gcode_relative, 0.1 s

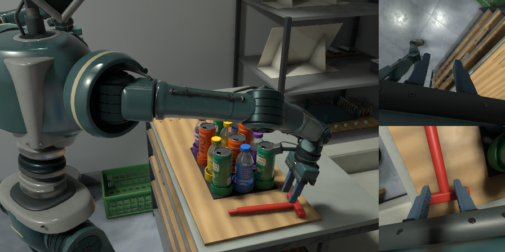R 473 -448 70, -20 18 -96, 66 75 0, 41. L 356 430 335, 0 0 -100, 97 -24 0, 41. Base. Camera -385 -810 763, 67 58 -46, 65 -76 -2

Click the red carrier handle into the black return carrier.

T1 G91 G1 X0.1 Y0.4 Z-1.4
